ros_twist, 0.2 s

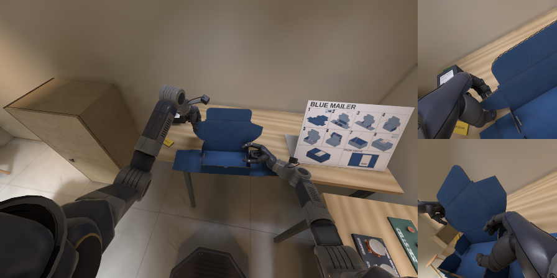R 560 -82 72, -10 98 -18, 99 12 11, 48, tips 15 16 124, 24 78 125, 7 78 125, -10 40 67, -22 39 59. L 620 154 154, -13 -21 -97, -99 -4 14, 26, tips 15 -26 125, 23 -67 125, 6 -67 125, -10 -41 66, -22 -40 59. Base. Camera 108 13 666, 65 11 -75, 16 -99 0

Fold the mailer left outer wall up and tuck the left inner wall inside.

right_twist: {linear: {x: 0.000, y: 0.000, z: 0.000}, angular: {x: 0.00, y: 0.00, z: 0.00}}
right_gripper: {position: 0.050}
right_thumb: {thumb_x: 0.000, thumb_y: 0.000, thumb_z: 0.000}
right_index: {index_x: 0.000, index_y: 0.000, index_z: 0.000}
right_middle: {middle_x: 0.000, middle_y: 0.000, middle_z: 0.000}
right_ring: {ring_x: 0.000, ring_y: 0.000, ring_z: 0.000}
right_little: {little_x: 0.000, little_y: 0.000, little_z: 0.000}
left_twist: {linear: {x: -0.002, y: 0.037, z: 0.001}, angular: {x: 0.00, y: 0.00, z: 0.00}}
left_gripper: {position: 0.026}
left_thumb: {thumb_x: 0.000, thumb_y: 0.000, thumb_z: 0.000}
left_index: {index_x: 0.000, index_y: 0.000, index_z: 0.000}
left_middle: {middle_x: 0.000, middle_y: 0.000, middle_z: 0.000}
left_ring: {ring_x: 0.000, ring_y: 0.000, ring_z: 0.000}
left_little: {little_x: 0.005, little_y: 0.000, little_z: -0.001}
cmd_vel: {linear: {x: 0.000, y: 0.000}, angular: {z: 0.00}}
